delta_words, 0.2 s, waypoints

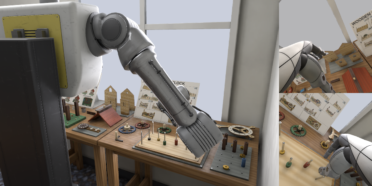R 209 490 1001, 0 100 0, 51 0 86, 17, tips 15 27 134, 16 73 135, 6 48 82, -11 43 71. L -286 237 1386, 0 100 0, -33 0 -94, 104, tips 9 10 133, 25 -112 135, 6 -113 135, -11 -113 131. Base. Camera 607, -1 29 96, 100 2 0

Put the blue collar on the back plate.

R right 49 up 3 near 34 cw 2 close 1t500500500i500499500m500499499r500500499 L right 1 up 1 near 1 B500500500
